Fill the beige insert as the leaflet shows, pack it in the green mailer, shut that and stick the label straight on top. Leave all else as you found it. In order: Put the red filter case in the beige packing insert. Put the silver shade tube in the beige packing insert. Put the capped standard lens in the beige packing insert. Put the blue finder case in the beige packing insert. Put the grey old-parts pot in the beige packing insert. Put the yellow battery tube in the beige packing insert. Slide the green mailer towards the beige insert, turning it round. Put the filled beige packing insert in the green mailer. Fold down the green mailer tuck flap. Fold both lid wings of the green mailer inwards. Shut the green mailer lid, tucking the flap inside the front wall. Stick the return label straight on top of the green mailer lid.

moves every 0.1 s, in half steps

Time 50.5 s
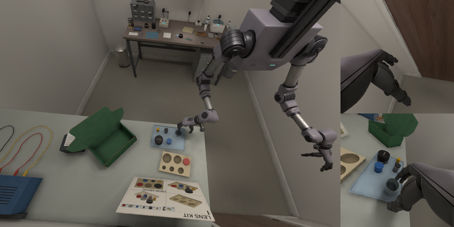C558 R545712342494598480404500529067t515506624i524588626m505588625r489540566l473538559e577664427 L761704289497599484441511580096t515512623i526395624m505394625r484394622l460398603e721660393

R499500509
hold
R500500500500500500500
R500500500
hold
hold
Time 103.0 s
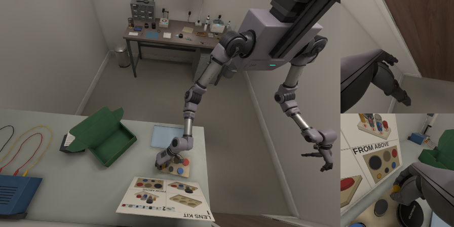C558 R507716279508594468403500477016t515531624i522563625m505562625r488542556l472540551e551656378 L761704288497599484441511580096t515512623i526395624m505394625r484394622l460398603e721660393

hold
R500502500
hold
R500500500
hold
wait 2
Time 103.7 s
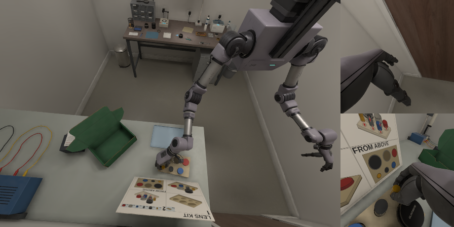C558 R507717279508594468403500477016t515531624i522563625m505562625r488542556l472540551e551656378 L761704288497599484441511580096t515512623i526395624m505394625r484394622l460398603e721660393

R500500500496500500500
R500502500490500497500
R499504503489500498500
R499506503488500496500
R501506502490500497500
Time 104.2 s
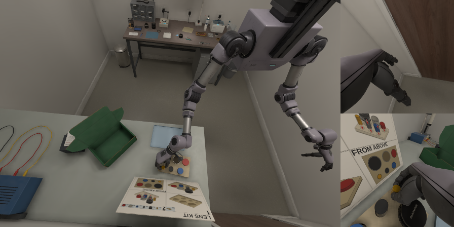C558 R507717279510591460403500477016t515531624i522563625m505562625r488542556l472540551e550656381 L761704288497599484441511580096t515512623i526395624m505394625r484394622l460398603e721660393

R500510500t502513497i499493498l500501500
R500512500498500501500
R499512498
R501514502
R500500500500500500500
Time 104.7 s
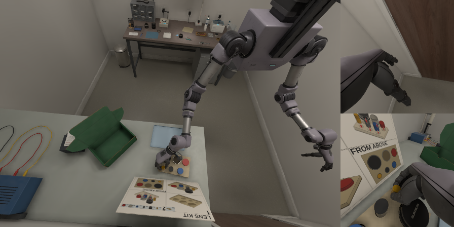C558 R507719279509590458403499477016t516531625i522562625m505561624r488542556l472541551e551657381 L761704288497599484441511580096t515512623i526395624m505394625r484394622l460398603e721660393

hold
hold
R502500499
hold
hold
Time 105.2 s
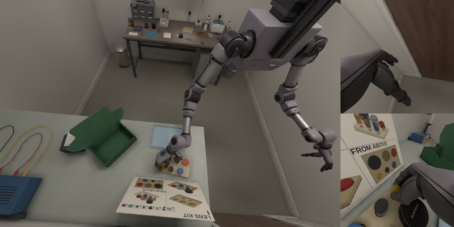C558 R507719279509590458403499477016t516531625i522562625m505561625r488542556l472541551e550657381 L761704288497599484441511580096t515512623i526395624m505394625r484394622l460398603e721660393

hold
hold
Rt501514495m500495498
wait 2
R501496497507500502500
R501490497514500503500
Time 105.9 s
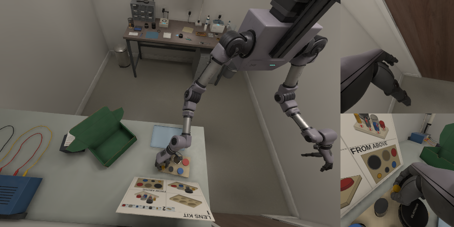C558 R507719279509591460403499477016t516531624i522562625m505562625r488542556l472541551e551657380 L761704289497599484441511580096t515512623i526395624m505394625r484394622l460398603e721660393

R501490497517500504500
R500494500515500505500
R500496500510500503500
R500498500
hold
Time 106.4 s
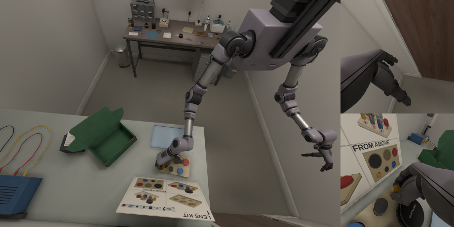C558 R507717279507595469403499477016t516531624i522562625m505562625r488542556l472541551e552656377 L761704288497599484441511580096t515512623i526395624m505394625r484394622l460398603e721660393

hold
R500500500
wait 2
R500502500
R497506499504500499500
R499510498
R499512498
R501514502
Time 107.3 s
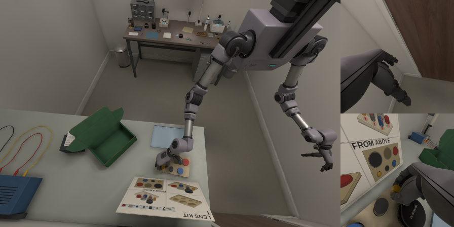C558 R507719279507595471403500477016t516531624i522562625m505562625r488542556l472541551e552655375 L761704288497599484441511580096t515512623i526395624m505394625r484394622l460398603e721660393

R499512503t500513496m500494499
R500510500
R500512500
R500512500
hold
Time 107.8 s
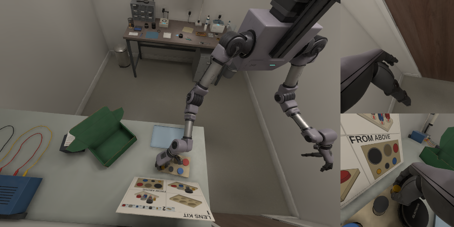C558 R507722279507595471403500477016t515531624i522562625m505562625r488542556l472541551e553655374 L761704288497599484441511580096t515512623i526395624m505394625r484394622l460398603e721660393

R502506499
hold
hold
R501500502
hold
